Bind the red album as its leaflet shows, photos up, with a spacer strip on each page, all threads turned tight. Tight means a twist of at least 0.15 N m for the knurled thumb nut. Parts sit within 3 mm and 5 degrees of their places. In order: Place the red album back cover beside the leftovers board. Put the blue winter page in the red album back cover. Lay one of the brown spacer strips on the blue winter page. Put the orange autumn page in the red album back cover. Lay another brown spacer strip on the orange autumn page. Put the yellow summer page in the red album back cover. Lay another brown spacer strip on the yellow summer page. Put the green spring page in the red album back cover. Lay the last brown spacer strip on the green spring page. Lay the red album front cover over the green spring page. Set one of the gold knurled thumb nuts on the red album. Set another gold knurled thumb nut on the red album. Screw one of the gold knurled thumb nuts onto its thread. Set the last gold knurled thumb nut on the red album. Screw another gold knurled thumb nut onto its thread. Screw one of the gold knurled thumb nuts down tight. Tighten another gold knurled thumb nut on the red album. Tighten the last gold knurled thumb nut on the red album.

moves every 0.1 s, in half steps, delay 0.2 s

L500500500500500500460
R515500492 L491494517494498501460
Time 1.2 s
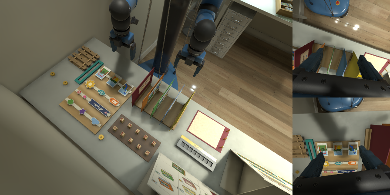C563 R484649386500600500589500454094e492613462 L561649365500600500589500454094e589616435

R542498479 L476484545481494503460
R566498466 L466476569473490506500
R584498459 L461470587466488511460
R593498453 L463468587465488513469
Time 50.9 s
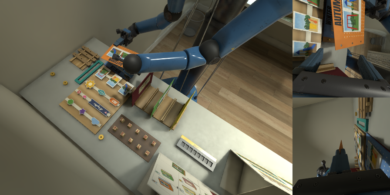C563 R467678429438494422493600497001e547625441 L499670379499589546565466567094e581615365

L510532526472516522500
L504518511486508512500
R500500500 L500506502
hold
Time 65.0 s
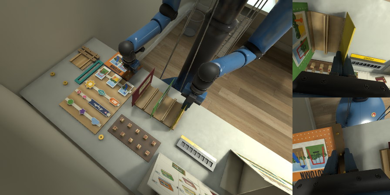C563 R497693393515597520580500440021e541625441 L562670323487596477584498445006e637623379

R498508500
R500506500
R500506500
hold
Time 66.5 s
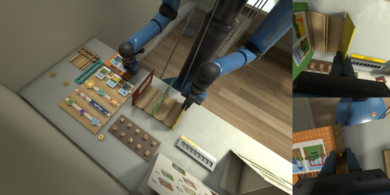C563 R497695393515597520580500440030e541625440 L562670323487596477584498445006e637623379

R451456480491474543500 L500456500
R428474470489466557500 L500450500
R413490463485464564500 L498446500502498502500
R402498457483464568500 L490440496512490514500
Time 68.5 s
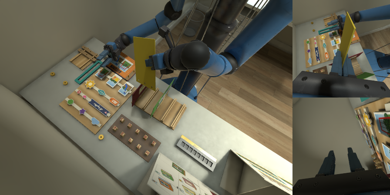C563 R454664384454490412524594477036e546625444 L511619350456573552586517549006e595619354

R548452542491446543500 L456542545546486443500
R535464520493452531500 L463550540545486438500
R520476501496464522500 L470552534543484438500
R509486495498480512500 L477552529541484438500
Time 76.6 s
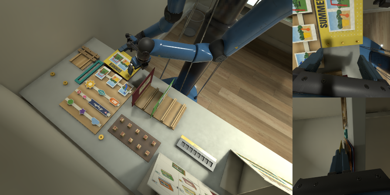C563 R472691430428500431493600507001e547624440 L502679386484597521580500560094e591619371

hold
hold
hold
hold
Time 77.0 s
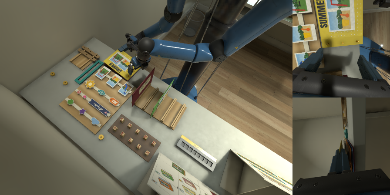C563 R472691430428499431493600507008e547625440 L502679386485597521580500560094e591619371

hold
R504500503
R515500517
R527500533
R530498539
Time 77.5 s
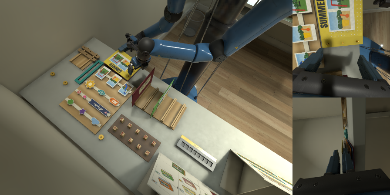C563 R473691430428500431493600507012e547625440 L502679386484597521580500560094e591619371

R526498537
R514500523
R505500507
hold
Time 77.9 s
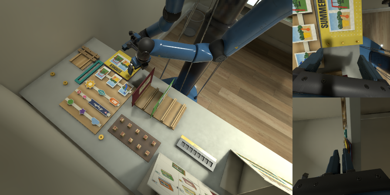C563 R479691437428500431493600507012e545625441 L502679386484597521580500560094e591619371

hold
R473504516506508499511 L522478489492514501460
R442508533514518498500 L546454477486532502460
R417510547521528497500 L567434464479548503460
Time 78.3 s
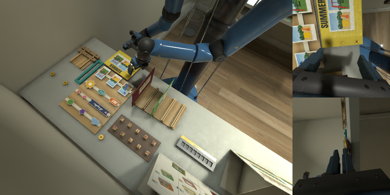C563 R478691439427500431493599507012e545625441 L503679386485597520581500559094e591619371

R401512557527536496500 L577424450475560502460
R392512565531544495500 L575424429473564504463
R391510569534548493500 L565432411471564503500
R399506570538552488500 L555444398469558503500
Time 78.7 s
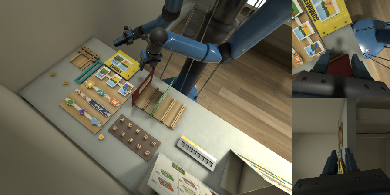C563 R459694449414512450499597526023e545625442 L517664377488599509597510523054e601622370

R409502570543554485500 L548454394467552503500
R435498552537544484500 L539470409470542499500
R460494532529532485500 L532484430476532496500
R472492524525526484500 L528490442479528494500
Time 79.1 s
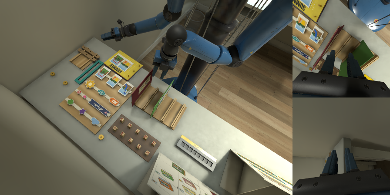C563 R438695464405528490520585549023e546625442 L529652356485599493597513480034e611624368

R472490522525524486500 L526492443481526495500
R471484505526522478500 L520500453483526495500
R471476481526518464500 L515510468485524493500
R471468465527516458500 L514516478489522492500
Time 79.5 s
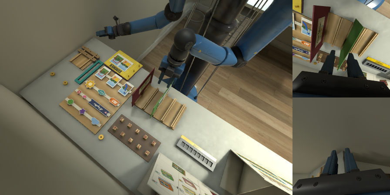C563 R431693469409539515540571559023e548625442 L535650343485597481591506458034e615624368

R473468433518504452500 L508512487495516495500
R474468398509492447500
R482478377501480443500 L500500500498500500500
R488484374495474442500
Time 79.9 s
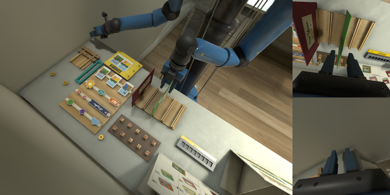C563 R424685453430566528564539566023e542625444 L537653339486596477584499446034e618625369

R493494385494474438500
R496502404494474436500
R500508441497482445500
R502510476501490458500
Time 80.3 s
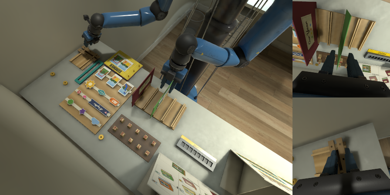C563 R423683428462591515561512578023e522622438 L537653339487596476584498446034e618625369

R503506496500496476500
R502500502499500492500
hold
hold
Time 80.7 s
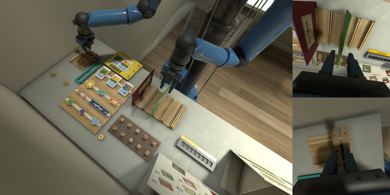C563 R423685425480597514559500581023e512619436 L537653339487596476584498446034e618625369

R500520502
R500540502
R500536502
R500522500
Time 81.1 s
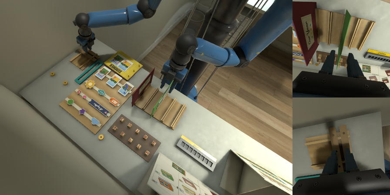C563 R423688425481597514559500581023e511618436 L537653339487596476584499446034e618625369

R502514500
R502510500500500500511
hold
hold
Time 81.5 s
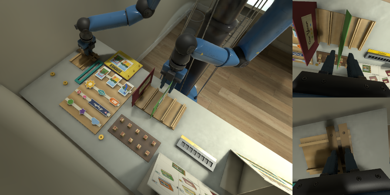C563 R423693425480597514559500581023e510618436 L537653339487596476584498446034e618625369

R500504500
hold
hold
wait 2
R495488495500500500496
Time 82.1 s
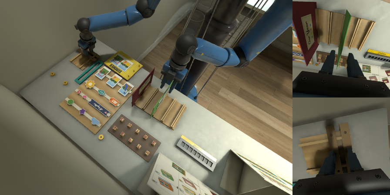C563 R423693425480597514559500581034e510618436 L537653339487596476584499446034e618625369

R490472488
R485466479
R484470477
R488480486
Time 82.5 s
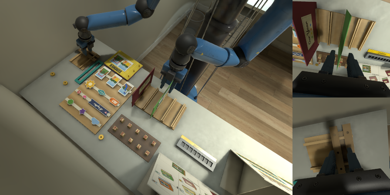C563 R421688423481597514559500581030e509617435 L537653339487596476584498446034e618625369

R497494495
hold
hold
hold
hold
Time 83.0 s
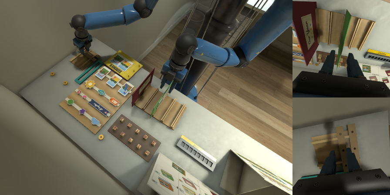C563 R420686421481597514559500581030e507616434 L537653339487596476584498446034e618625369

R504520503 L501520496
R505540505 L499542494500502500500
R503540505 L501556496
R500528502 L500558500
R500516500 L500552500
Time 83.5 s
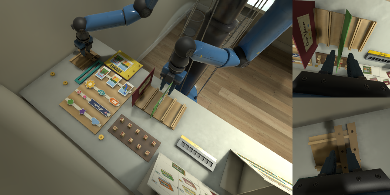C563 R420692421481597514559500581030e506616434 L537659338487596476584498445034e620625369

R500504500500500500470 L500542500500500500466
L502524500
hold
R502500500
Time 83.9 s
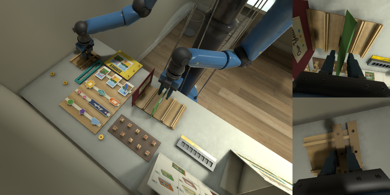C563 R420695421481597514559500581030e506616433 L537669338487596476584498445034e622625369

hold
hold
hold
hold
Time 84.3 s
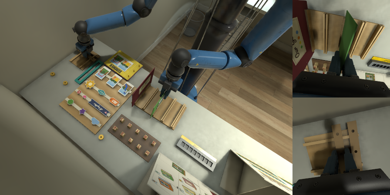C563 R420694421481597514559500581021e506616433 L537670338486596477584499445007e622625369

R502496500
R504478499500502500500
R513460496500508500500
R543458485500528500500
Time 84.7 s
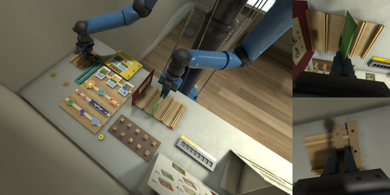C563 R421693421481597514560500580021e507616434 L537670338486596477584499445006e622625369

R577466474500548500500
R594474469500558500500
R599482466500560498500
R601490466500562498500
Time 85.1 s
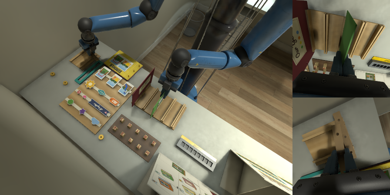C563 R432685418484597518578501563021e514619434 L537670338486596477584499445006e622625369

R603494464500564498500
R603496464500564498500
R603496464500564498500
R606498463500564498500
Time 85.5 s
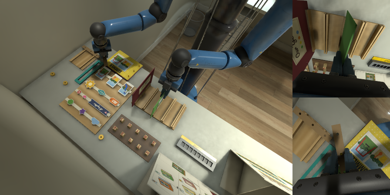C563 R454683410494597524598501521021e526623435 L537670338486596477584499445006e622625369

R606502461498564498500
R604504462498564498500
R599506464500562498500
R586510468500554498500
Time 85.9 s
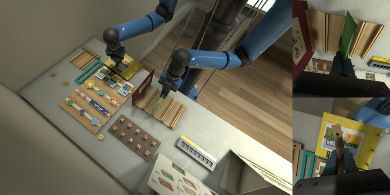C563 R477683402506597523597501474021e535624437 L537670338486596477584499445006e622625369

R569514473500544498500
R541516483498526500500
R515516492498510500500
R504516499
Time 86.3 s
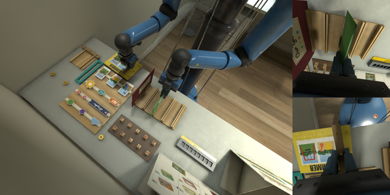C563 R494685396514597520581501441021e541625441 L537670338486596477584499445006e622625369

R500514500
R500510500
hold
hold
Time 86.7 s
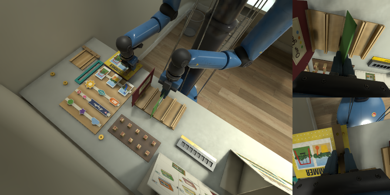C563 R495688395515597519580500440021e541625442 L537670338486596477584499445006e622625369

hold
R504498499
R507500497
R509500493
R509500493
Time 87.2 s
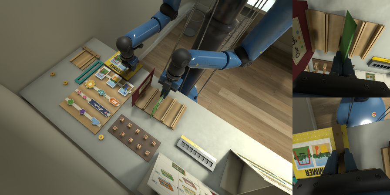C563 R495689395514597519580500440021e541625442 L537670338486596477584499445006e622625369

R509500493500502498500
R509502493
R507504493
R505506497
